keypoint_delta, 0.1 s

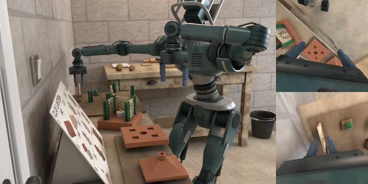R -401 384 1766, -2 100 0, 99 2 17, 31. L 140 233 1101, 0 100 0, 65 0 -76, 110. Base. Camera 479, -1 24 97, 100 3 0

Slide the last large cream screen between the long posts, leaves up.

R500508500 L500500500 B500500500
